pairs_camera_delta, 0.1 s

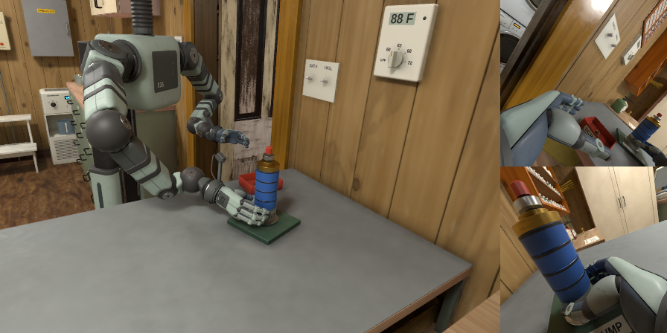R 31 104 862, 92 25 32, 21 37 -91, 58, tips 13 5 105, 17 76 105, 4 76 105, -11 77 102. L -57 -94 1211, 16 40 -90, -99 3 -16, 80, tips 13 7 104, 17 -86 105, 3 -86 106, -11 -86 103. Base. Camera 470, 4 -93 -37

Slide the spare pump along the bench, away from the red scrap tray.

R: position x=+6 y=+2 z=+2 rotation rx=+0.0 ry=+0.1 rz=+0.1 grip=-18 thumb thumb_x=+0 thumb_y=+3 thumb_z=+0 index index_x=+0 index_y=-5 index_z=+0 middle middle_x=+0 middle_y=-7 middle_z=+0 ring ring_x=+0 ring_y=-8 ring_z=+0 | L: position x=-1 y=+0 z=+0 grip=-1 thumb thumb_x=+0 thumb_y=+0 thumb_z=+0 index index_x=+0 index_y=+1 index_z=+0 middle middle_x=+0 middle_y=+0 middle_z=+0 ring ring_x=+0 ring_y=+0 ring_z=+0 | base forward=+0 left=+0 turn_left=+0.0
